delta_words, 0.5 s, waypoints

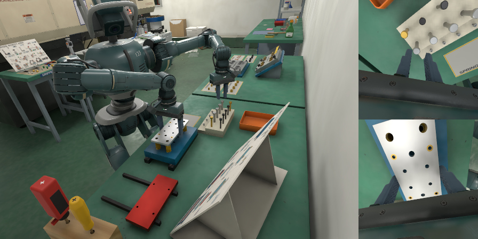R -74 468 696, -1 100 0, -89 0 45, 80. L 176 449 935, 0 100 -1, -96 0 -28, 26. Base. Camera 565, -4 52 85, 100 9 0

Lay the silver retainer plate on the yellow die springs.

R down 3 open 12 L right 1 down 6 B500500500
